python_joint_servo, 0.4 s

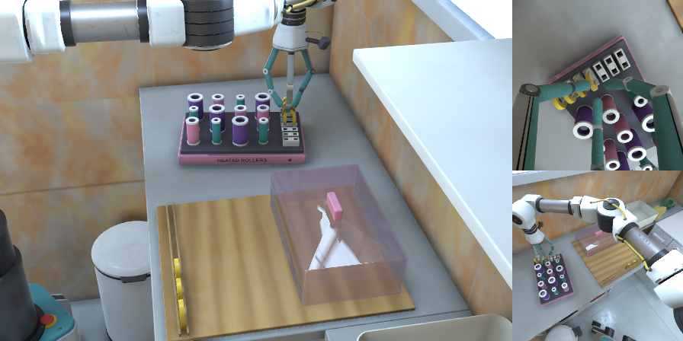R joints 92 42 -100 53 -85 85 26, 665 -346 934, -5 -2 -100, -96 26 4, 24, tips 0 -18 199, 16 9 200, -16 9 199. Torso joints 385. Base. Camera -328 -1226 1678, 58 57 -58, 71 -71 0
arm.servo_j([1.606, 0.731, -1.749, 0.929, -1.480, 1.491, 0.456])
arm.gripper.move(0.024)
arm.move_thumb(0.000, -0.018, 0.199)
arm.move_index(0.016, 0.009, 0.200)
arm.move_middle(-0.016, 0.009, 0.199)
torso.move(0.385)
base.move(0.000, 0.000, 0.000)

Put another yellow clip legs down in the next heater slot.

arm.servo_j([1.665, 1.037, -1.769, 1.367, -1.522, 1.488, 0.862])
arm.move_index(0.016, 0.010, 0.200)
arm.move_middle(-0.015, 0.008, 0.199)
torso.move(0.383)
